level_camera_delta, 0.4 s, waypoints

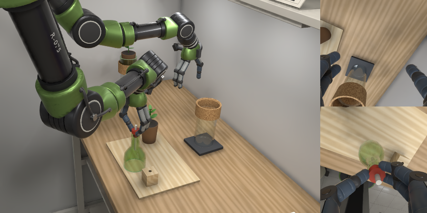R -49 622 974, 6 100 -7, 82 -9 -56, 14, tips 0 -14 142, 12 16 145, -12 19 146. L 141 565 1261, 0 100 -1, 70 0 72, 107, tips 0 63 145, 12 -62 147, -12 -62 147. Camera 778, 3 48 88, 100 -5 0

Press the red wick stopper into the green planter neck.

R500500500500500500502t500498500i500502500m500502500 L500500500500500500501t500500500i500499500m500500500
